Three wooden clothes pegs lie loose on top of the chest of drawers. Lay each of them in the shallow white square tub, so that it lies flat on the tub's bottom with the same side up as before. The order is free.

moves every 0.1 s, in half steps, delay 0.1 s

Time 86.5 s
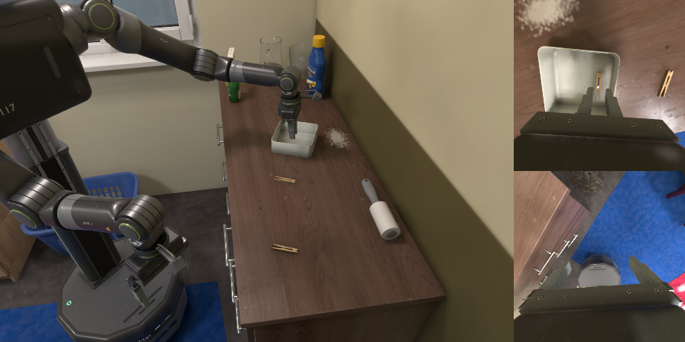C541 R445670352500600500438500421110e379631377 L529675501509600498470501405022e455618523

L483476411
L480496403
L480514403
L480524407
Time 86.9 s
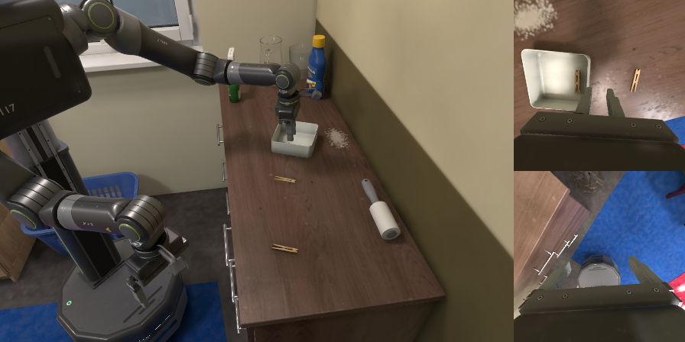C541 R445670352500600500438500421110e379631377 L525670485509600498470501405034e455622517

L481538413500502502500
L483548421
L488550436
L492544454
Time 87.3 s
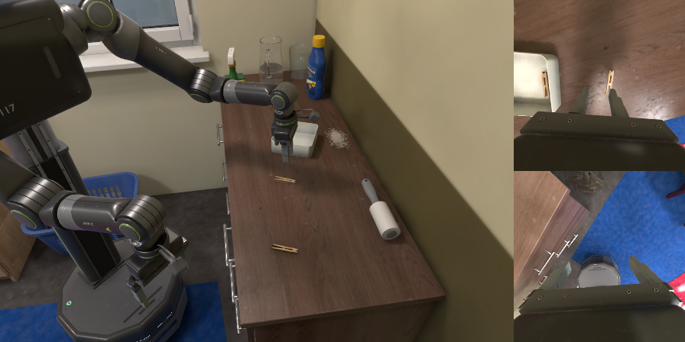C541 R446670352500600500438500421110e379631377 L521677466508600498469500405036e454630502

L497526476
L498510490
hold
hold
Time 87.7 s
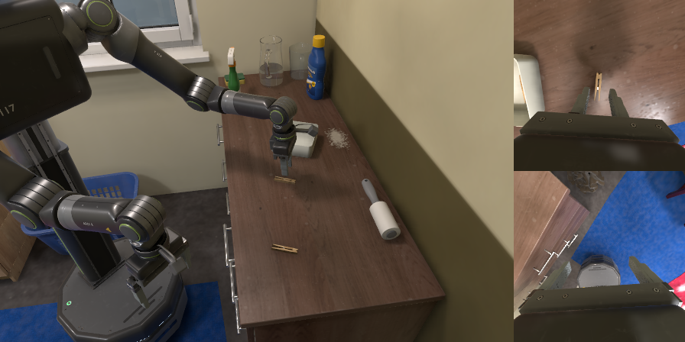C541 R446670352500600500438500421110e379631377 L520683460508600498469500405036e452632496

L500530498
L502556498
L500556498
L500540498500500498471
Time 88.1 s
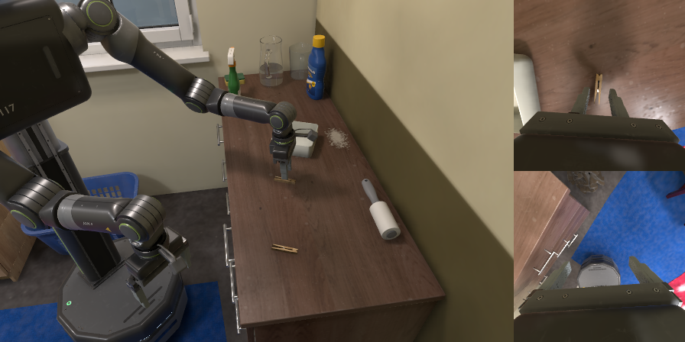C541 R445670352500600500438500421110e379631377 L520689460507600498469500405036e451633494

L500526498
L500518498
hold
hold
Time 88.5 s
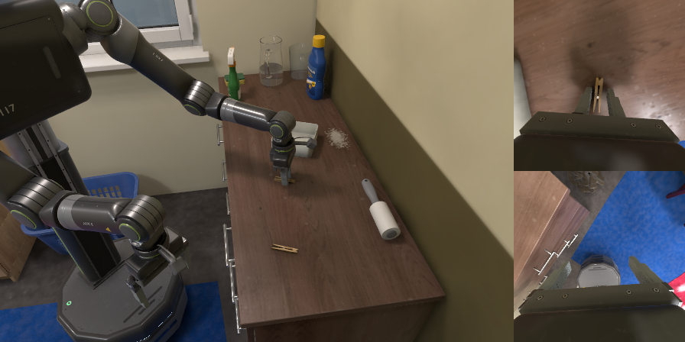C541 R445670352500600500438500421110e379631377 L520696460508600498469500405014e450634493

L500502498500500500493
L500502498500500500493
L500502498500500500494
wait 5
L502466506
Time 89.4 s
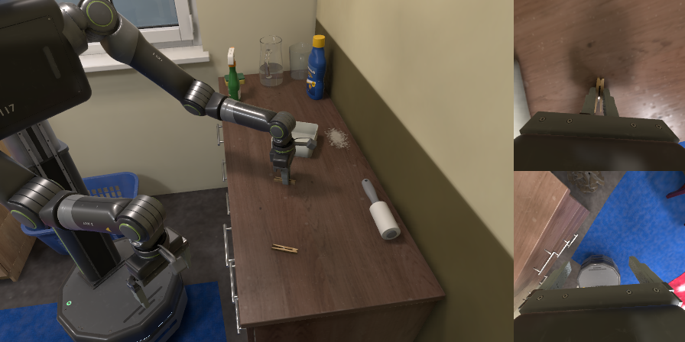C541 R446670352500600500438500421110e379631377 L520696460508600497469500405013e450634493

L505430520
L510428548
L515446573
L521464589
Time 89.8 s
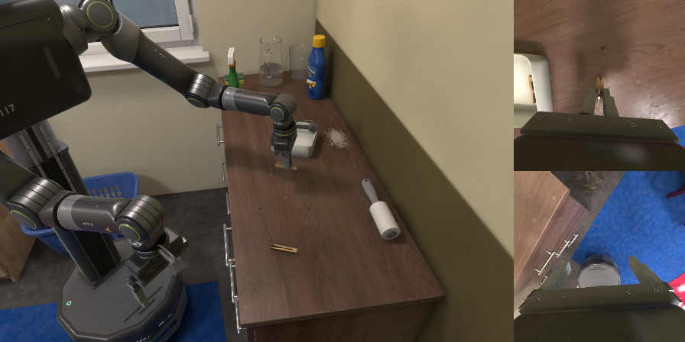C541 R445670352500600500438500421110e379631377 L522682471509600497469500405013e453630504

L524476593
L522488597
L522492597
L522498599
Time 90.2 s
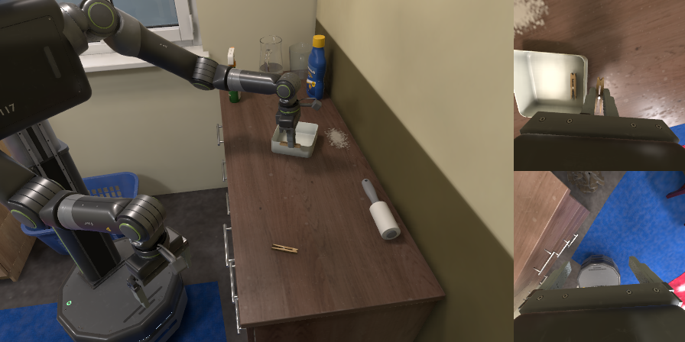C541 R446670352500600500438500421110e379631377 L527678490508600497469500405013e454624515

L524502595
L519504583
L514504563502498500500
L507502534
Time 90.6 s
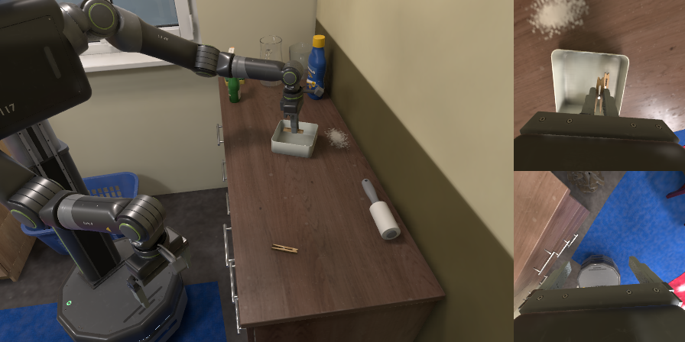C541 R446670352500600500438500421110e379631377 L531678511508600497470500405013e455616525

hold
hold
L498502496500500500500
hold
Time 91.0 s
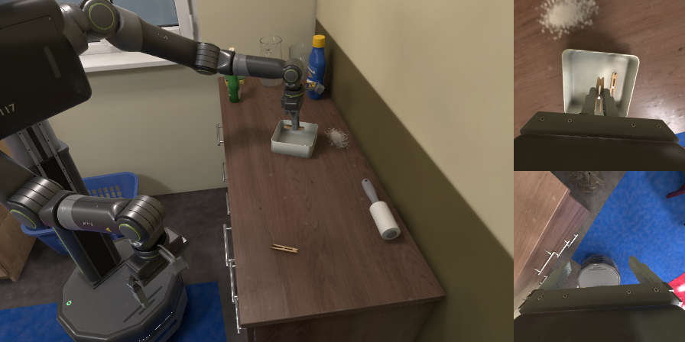C541 R445670352500600500438500421110e379631377 L532678512508600498470500405013e456616525

L500508498
L500540496
L500572496
L498574496
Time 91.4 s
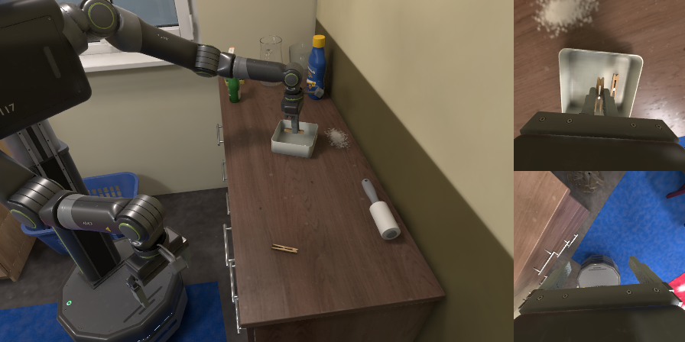C541 R445670352500600500438500421110e379631377 L532686512508600497470500405013e456618521

L498556496
L498534498
L500518498500500500510
L500508496500500500509
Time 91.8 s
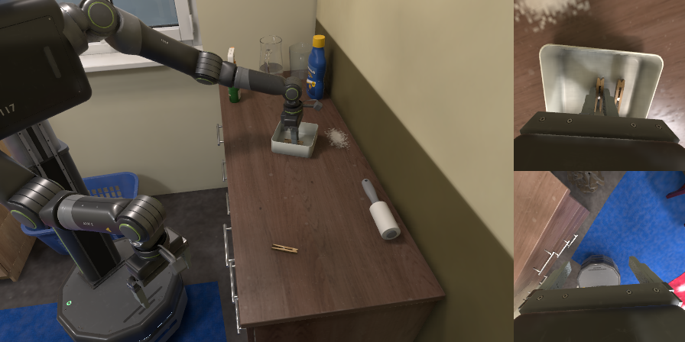C541 R445670352500600500438500421110e379631377 L532695512508600497470500405013e457620516

hold
hold
hold
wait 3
L498458498
